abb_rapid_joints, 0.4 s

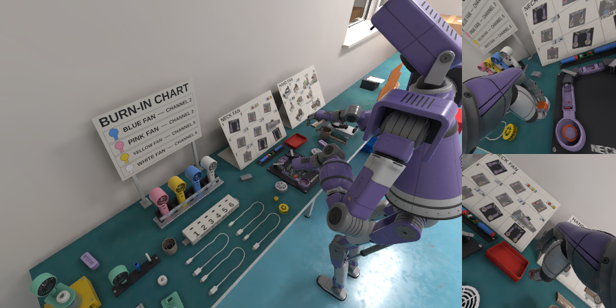R joints 9 21 -11 121 4 -49 14, 468 -177 122, 41 1 -91, 90 15 41, 45, tips 15 17 124, 24 77 125, 6 77 125, -10 40 66. L joints 14 38 -43 132 -19 -91 79, 345 177 83, 14 2 -99, -88 -46 -14, 13, tips 15 -30 124, 23 -59 126, 7 -58 125, -11 -43 55. Torso joints 497. Base. Camera -23 918 899, 56 -51 -65, -70 -71 -5
T_ROB_R: MoveAbsJ [9.4,21.2,-10.7,120.8,4.2,-48.7,14.3], vmax, fine, tool0;
T_ROB_R: g_MoveTo 44.6;
T_ROB_R: Set_thumb [15.2,17.2,123.9];
T_ROB_R: Set_index [23.8,76.8,125.4];
T_ROB_R: Set_middle [6.0,76.7,125.1];
T_ROB_R: Set_ring [-9.7,40.3,65.8];
T_ROB_L: MoveAbsJ [14.1,38.2,-43.2,132.5,-18.9,-91.4,79.2], vmax, fine, tool0;
T_ROB_L: g_MoveTo 13.0;
T_ROB_L: Set_thumb [14.8,-30.4,124.1];
T_ROB_L: Set_index [23.4,-58.9,125.6];
T_ROB_L: Set_middle [6.6,-57.8,124.9];
T_ROB_L: Set_ring [-10.8,-43.1,55.3];
Set_torso [497.5];
Set_base [0.0,0.0,0.0];

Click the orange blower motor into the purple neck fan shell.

T_ROB_R: g_MoveTo 44.9;
T_ROB_R: Set_thumb [15.3,17.0,123.9];
T_ROB_R: Set_index [23.8,76.4,125.1];
T_ROB_R: Set_middle [6.8,76.5,124.8];
T_ROB_R: Set_ring [-9.8,40.3,65.7];
T_ROB_L: MoveAbsJ [15.5,30.8,-46.4,130.1,-16.8,-98.2,75.8], vmax, fine, tool0;
T_ROB_L: g_MoveTo 0.0;
T_ROB_L: Set_thumb [17.3,-44.5,120.0];
T_ROB_L: Set_index [21.5,-48.7,121.8];
T_ROB_L: Set_middle [5.6,-54.8,123.9];
T_ROB_L: Set_ring [-10.8,-43.2,55.2];
Set_base [0.1,0.0,0.0];
